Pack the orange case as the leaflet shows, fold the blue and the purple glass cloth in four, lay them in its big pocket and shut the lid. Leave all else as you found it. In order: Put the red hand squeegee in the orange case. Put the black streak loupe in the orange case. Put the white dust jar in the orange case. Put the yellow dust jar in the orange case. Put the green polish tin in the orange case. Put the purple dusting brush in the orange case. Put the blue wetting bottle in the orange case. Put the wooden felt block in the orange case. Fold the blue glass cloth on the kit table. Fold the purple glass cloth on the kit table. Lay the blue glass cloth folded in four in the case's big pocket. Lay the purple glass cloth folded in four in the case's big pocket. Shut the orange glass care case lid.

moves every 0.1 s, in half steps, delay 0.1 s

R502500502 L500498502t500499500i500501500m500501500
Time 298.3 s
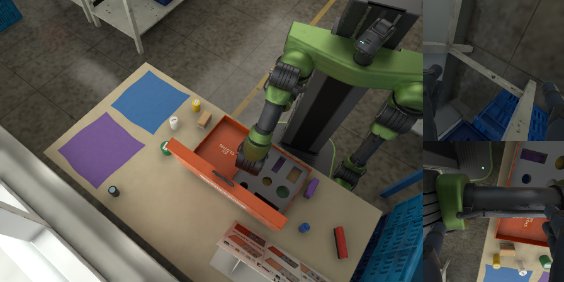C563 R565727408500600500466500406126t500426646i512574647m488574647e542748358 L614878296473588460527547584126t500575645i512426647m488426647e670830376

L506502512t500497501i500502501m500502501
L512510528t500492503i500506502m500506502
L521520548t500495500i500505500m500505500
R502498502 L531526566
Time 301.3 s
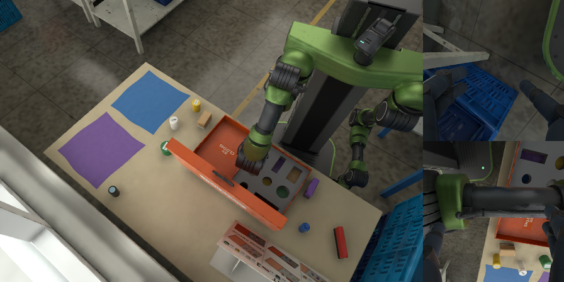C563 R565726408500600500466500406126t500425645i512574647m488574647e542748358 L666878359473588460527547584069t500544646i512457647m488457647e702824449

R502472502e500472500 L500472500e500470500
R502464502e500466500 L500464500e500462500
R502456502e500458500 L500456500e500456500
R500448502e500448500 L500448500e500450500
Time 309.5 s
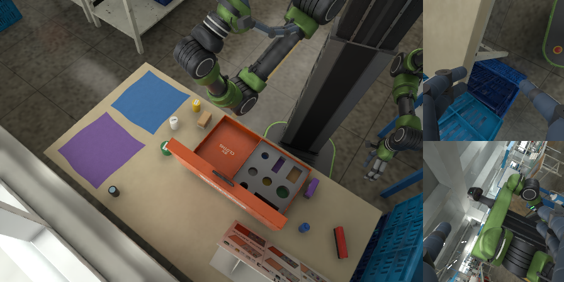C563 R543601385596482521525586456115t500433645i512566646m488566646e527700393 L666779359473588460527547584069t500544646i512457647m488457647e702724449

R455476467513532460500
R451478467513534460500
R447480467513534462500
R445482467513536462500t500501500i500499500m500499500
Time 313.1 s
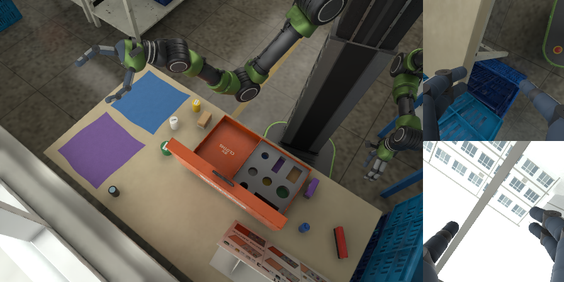C563 R430650367431504428557564449094t500444646i512555647m488555647e535720421 L666779359473588460527547584069t500544646i512457647m488457647e702724449

R458598531537522467500t500501499i500500501m500500501
R463596533537520465500i500499500m500499500
R469598536537518465500t500504500i500496500m500496500
R475596538537518463500t500501500i500498499m500498499
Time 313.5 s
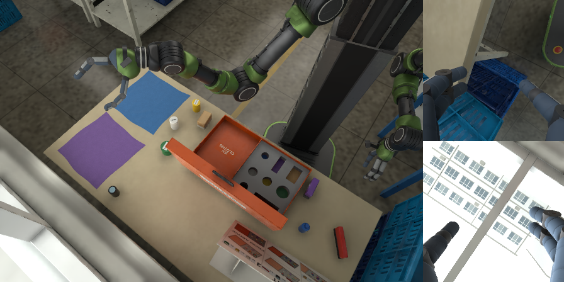C563 R422666372426531440564562455093t500445645i512554647m488554647e533719421 L666779359473588460527547584069t500544646i512457647m488457647e702724449

R481596538537516463500
R487594538535516463500t500500501
R495590536535514463500t500501500
R501586536535512461500i500499500m500499500
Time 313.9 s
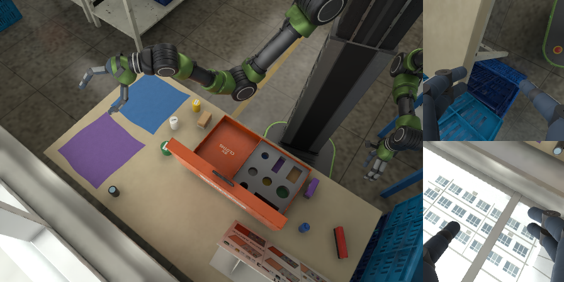C563 R419683378431556455572557460090t500446646i512553646m488553646e531717421 L666779359473588460527547584069t500544646i512457647m488457647e702724449

R505580534535510461500
R509574532535510459500
R512566528533508459500t500501500
R516560524533506459500i500498500m500498500
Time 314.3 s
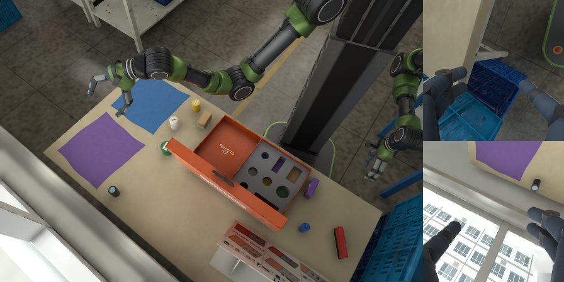C563 R419697383444577471581547466088t500447645i512552646m488552646e529715419 L666779359473588460527547584069t500544646i512457647m488457647e702724449

R520552522533506457500t500501500
R522542518531504458500
R520526512522502470500
hold
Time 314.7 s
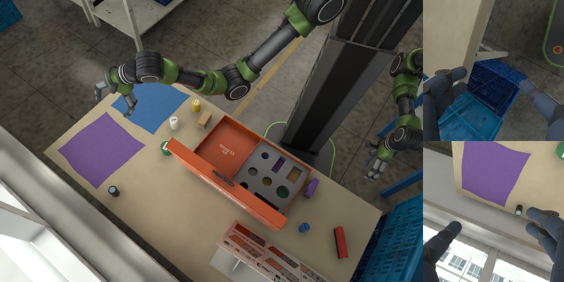C563 R422706387463592487590532470086t500448645i512551646m488551646e524710417 L666779359473588460527547584069t500544646i512457647m488457647e702724449

hold
hold
hold
hold
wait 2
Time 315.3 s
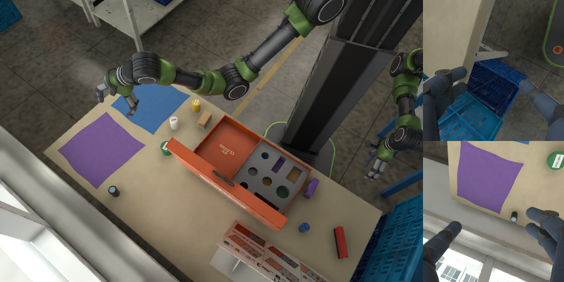C563 R423707387467594491591529471085t500448645i512551646m488551646e523709415 L666779359473588460527547584069t500544646i512457647m488457647e702724449

R504496502
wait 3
R504496502
R504488502e498490500 L504490500e500492500
R504472502e498472500 L504474500e500474500
R504450500e498454498 L502454500e500456500
